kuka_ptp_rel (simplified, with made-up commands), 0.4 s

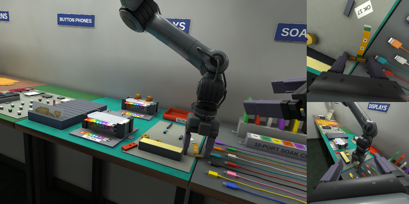R joints -66 48 -24 143 9 7 154, 173 -89 250, 69 68 -26, 72 -58 38, 94. L joints 65 10 -114 90 -64 -25 3, 325 29 15, -1 4 -100, 23 -97 -4, 62. Torso joints 593. Base. Camera -270 28 316, 93 26 -25, 29 -95 10

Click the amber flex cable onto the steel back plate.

R: PTP_REL {A1 -0.07, A2 0.12, A3 0.13, A4 0.03, A5 0.05, A6 0.03, A7 0.09}
L: PTP_REL {A1 0.05, A2 -0.16, A3 0.10, A4 -0.26, A5 -0.22, A6 0.35, A7 -0.08}
L: GRIP(59.8)
